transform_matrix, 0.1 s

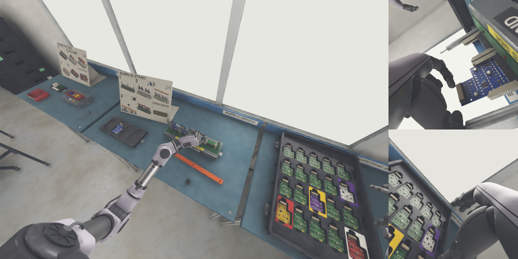R 594 -448 250, 30 -21 -93, 95 12 28, 96, tips 15 -12 123, 26 105 124, 5 106 125, -16 106 122, -40 102 103. L 605 251 144, 99 13 -5, -14 98 -14, 25, tips 15 -19 109, 23 -71 110, 5 -45 63, -12 -43 56, -28 -40 51. Base. Camera 223 40 744, 51 32 -80, 53 -85 0
right matrix: -0.050 0.952 0.303 0.594 0.971 0.117 -0.206 -0.448 -0.232 0.284 -0.930 0.250; gripper: 0.096; thumb: 0.015 -0.012 0.123; index: 0.026 0.105 0.124; middle: 0.005 0.106 0.125; ring: -0.016 0.106 0.122; little: -0.040 0.102 0.103
left matrix: -0.028 -0.137 0.990 0.605 -0.149 0.980 0.131 0.251 -0.988 -0.143 -0.048 0.144; gripper: 0.025; thumb: 0.015 -0.019 0.109; index: 0.023 -0.071 0.110; middle: 0.005 -0.045 0.063; ring: -0.012 -0.043 0.056; little: -0.028 -0.040 0.051
base: 0.000 0.000 0.000

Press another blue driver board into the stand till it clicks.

right matrix: -0.050 0.952 0.303 0.593 0.971 0.117 -0.207 -0.448 -0.232 0.284 -0.930 0.250
left matrix: -0.092 -0.273 0.958 0.602 -0.094 0.960 0.264 0.260 -0.991 -0.066 -0.114 0.149; gripper: 0.023; thumb: 0.015 -0.021 0.109; index: 0.023 -0.072 0.110; middle: 0.005 -0.044 0.068; ring: -0.012 -0.042 0.060; little: -0.028 -0.039 0.054
